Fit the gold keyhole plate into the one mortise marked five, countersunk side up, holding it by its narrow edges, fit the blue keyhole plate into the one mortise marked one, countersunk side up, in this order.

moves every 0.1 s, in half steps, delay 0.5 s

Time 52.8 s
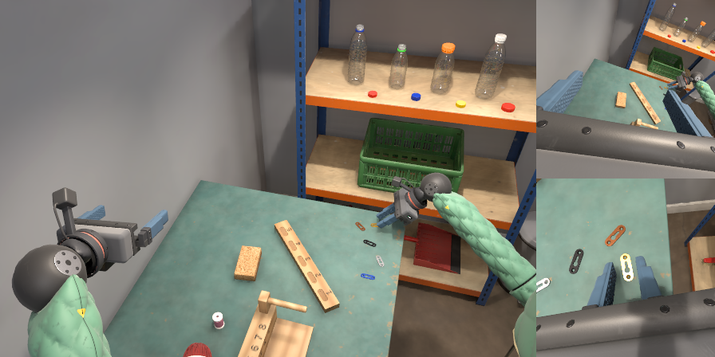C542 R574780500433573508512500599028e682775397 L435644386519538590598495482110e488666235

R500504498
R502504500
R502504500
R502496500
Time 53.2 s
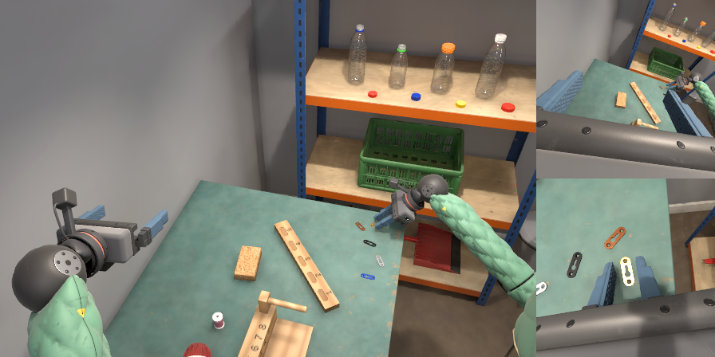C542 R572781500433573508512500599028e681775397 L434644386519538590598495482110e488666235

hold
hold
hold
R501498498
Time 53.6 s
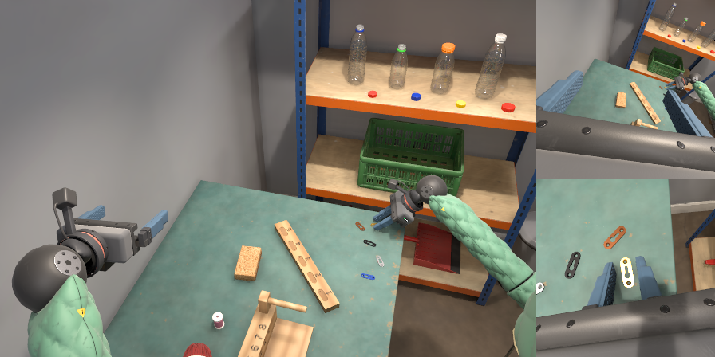C542 R572782500432573508511500599028e681775398 L435644386519538590598495482110e488666235

hold
R501496498500500500483
hold
hold
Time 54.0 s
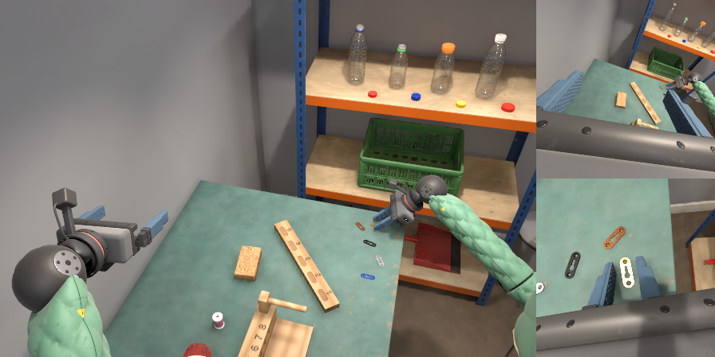C542 R572782500433573508511500599028e681775398 L434644386519538590598495482110e488666235

R502498500
hold
R502498500500500500496
hold
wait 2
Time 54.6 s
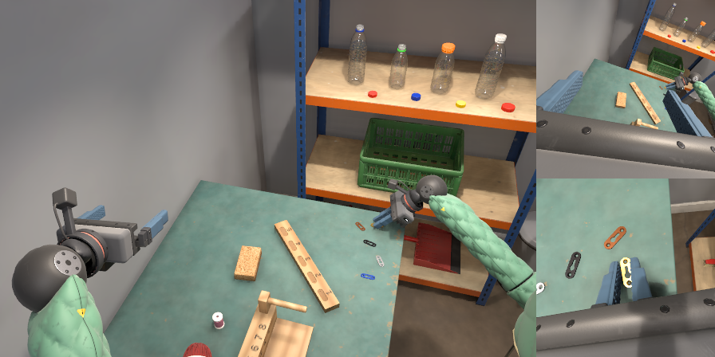C542 R572782500433573508511500599014e681775398 L434644386519538590598495482110e488666235

hold
hold
R502500500
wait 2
R496484499500510500500
R485470498500518500500
R462458495500526498500
R440454491500530498500e411524484
R420458488500532498500e387526480
R414468487500532498500e383520479
R433478488500524498500e407512485
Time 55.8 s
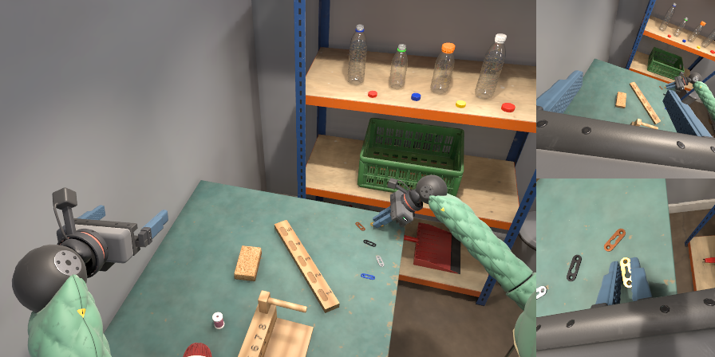C542 R571780500433573511516501599014e680775397 L435644386519538590598495482110e488666235

R461488494500514498500e442506490
R474492494500510500500
R476494496500508500500
R474494496500508500500e470502506
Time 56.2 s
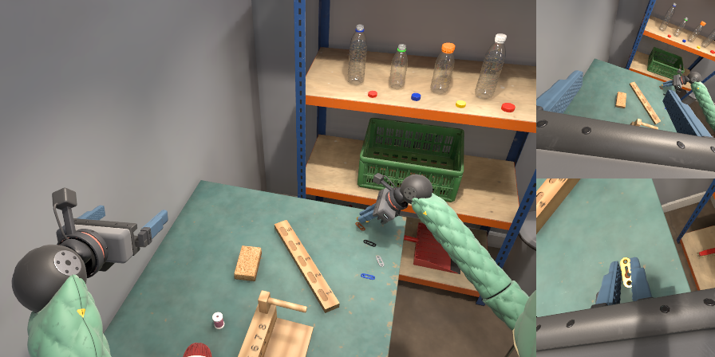C542 R556772498438574524537501593014e664780393 L434644386519538590598495482110e487666235

R473492499500510500500e524498554
R473492499500510500500e585488612
R479494499500508500500e603476636
R485496498498504500500e590468634
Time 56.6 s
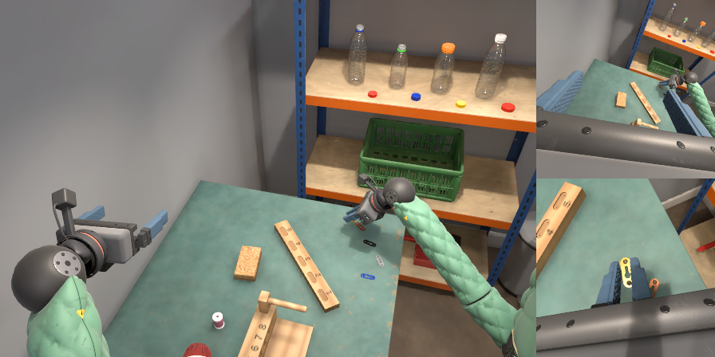C542 R547770497442575531548501588014e650781390 L435644385519538590598495482110e488665235

R486498495498504500500e575460629
R484498496498504500500e564452634
R483494496500504500500e558440644
R484498494500504500500e549430649
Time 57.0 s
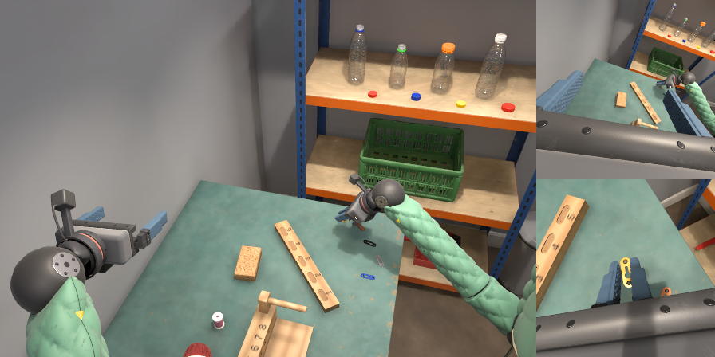C542 R541769497445576535554500584014e656781400 L434644385519538590598495482110e488666235

R484496494498504500500e538418653
R484494496498504500500e523408653
R486496495500504500500e511398654
R486498493500504500500e496396644
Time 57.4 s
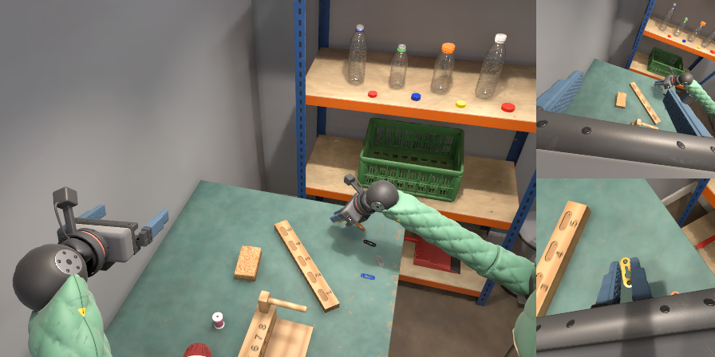C542 R537769496446576537557501582014e675772427 L435644386519538590598495482110e488665235

R484494494498504500500e478398632
R486496495498506499500e467394622
R484498494498506499500e452390618
R480496495500506500500e435380618
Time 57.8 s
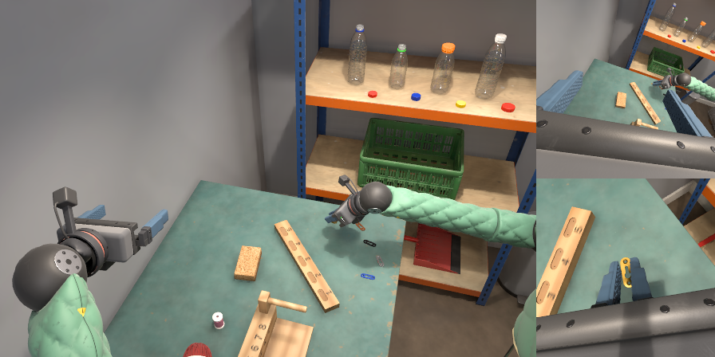C542 R533769495448576539560501580014e685755459 L435644386519538590598495482110e488665235

R478498495500508500500e430406590
R479496497500508498500e434442556
R478496495500508498500e442476530
R478496495498508500500e447500512
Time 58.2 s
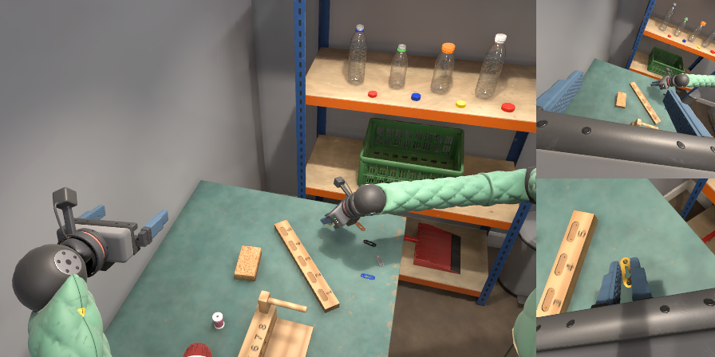C542 R530769495450576541564501577014e684732487 L434644386519538590598495482110e488666235

R476496494498508500500e452510506
R476498494500508500500e449514503
R465500493500512498500e435520502
R454502491500518498500e419526498
